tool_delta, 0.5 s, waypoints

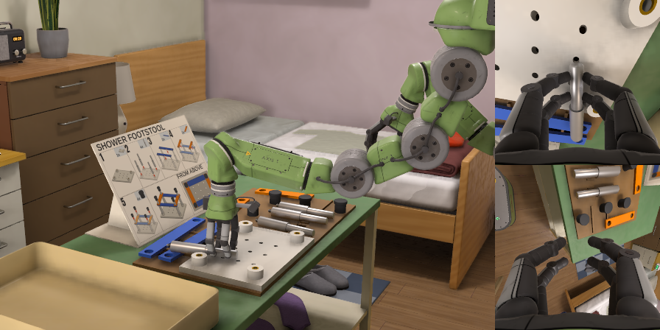R 384 536 1933, -37 91 21, -74 -42 53, 32, tips 18 -24 147, 18 24 146, -18 24 146, -18 -24 146. L -55 692 1585, -1 100 0, -27 0 -96, 14, tips 18 13 145, 18 -16 146, -18 -16 146, -18 14 145. Base. Camera 741, 0 29 96, 100 -1 0

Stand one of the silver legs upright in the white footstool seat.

R500500500500500500501t500500500i500500501m500500501r500500501 L497503454488493518487t500470482i500544470m500544470r500458471
